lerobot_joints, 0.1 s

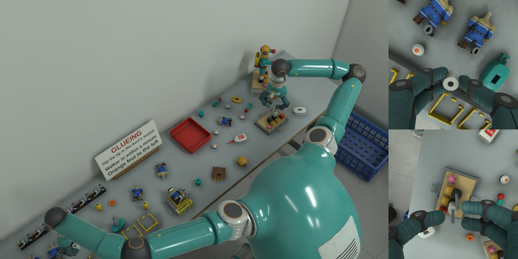R joints 101 103 -50 127 -68 97 -148, 389 -316 145, -1 -1 -100, 93 36 -1, 19, tips 0 -19 130, 12 17 131, -12 17 131. L joints 116 105 -99 62 -70 84 -79, 455 665 76, 0 0 -100, 51 -86 0, 12, tips 0 14 145, 12 -15 146, -12 -15 146. Torso joints 338. Base. Camera -265 651 1475, 47 -37 -80, -65 -76 -3
{"right_j1.pos": 101.4, "right_j2.pos": 103.1, "right_j3.pos": -50.3, "right_j4.pos": 127.0, "right_j5.pos": -68.0, "right_j6.pos": 96.9, "right_j7.pos": -147.9, "right_grip.pos": 15, "right_thumb_x.pos": 0.0, "right_thumb_y.pos": -18.7, "right_thumb_z.pos": 129.9, "right_index_x.pos": 11.5, "right_index_y.pos": 17.5, "right_index_z.pos": 130.9, "right_middle_x.pos": -11.5, "right_middle_y.pos": 17.4, "right_middle_z.pos": 130.8, "left_j1.pos": 116.0, "left_j2.pos": 105.3, "left_j3.pos": -98.8, "left_j4.pos": 62.2, "left_j5.pos": -70.1, "left_j6.pos": 83.9, "left_j7.pos": -79.1, "left_grip.pos": 10, "left_thumb_x.pos": 0.0, "left_thumb_y.pos": 14.4, "left_thumb_z.pos": 145.0, "left_index_x.pos": 11.5, "left_index_y.pos": -14.9, "left_index_z.pos": 146.4, "left_middle_x.pos": -11.5, "left_middle_y.pos": -15.3, "left_middle_z.pos": 146.4, "t1.pos": 337.7, "forward.pos": 0.0, "left.pos": 0.0, "turn_left.pos": 0.0}

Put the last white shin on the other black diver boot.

{"right_j1.pos": 101.5, "right_j2.pos": 103.1, "right_j3.pos": -50.3, "right_j4.pos": 127.0, "right_j5.pos": -68.0, "right_j6.pos": 97.0, "right_j7.pos": -147.8, "right_grip.pos": 15, "right_thumb_x.pos": 0.0, "right_thumb_y.pos": -19.0, "right_thumb_z.pos": 130.2, "right_index_x.pos": 11.5, "right_index_y.pos": 17.3, "right_index_z.pos": 130.9, "right_middle_x.pos": -11.5, "right_middle_y.pos": 16.8, "right_middle_z.pos": 130.7, "left_j1.pos": 115.9, "left_j2.pos": 105.2, "left_j3.pos": -98.9, "left_j4.pos": 62.1, "left_j5.pos": -70.0, "left_j6.pos": 83.8, "left_j7.pos": -79.2, "left_grip.pos": 0, "left_thumb_x.pos": 0.0, "left_thumb_y.pos": 7.2, "left_thumb_z.pos": 142.2, "left_index_x.pos": 11.5, "left_index_y.pos": -7.9, "left_index_z.pos": 143.4, "left_middle_x.pos": -11.5, "left_middle_y.pos": -8.4, "left_middle_z.pos": 144.3, "t1.pos": 337.7, "forward.pos": 0.0, "left.pos": -0.1, "turn_left.pos": 0.0}
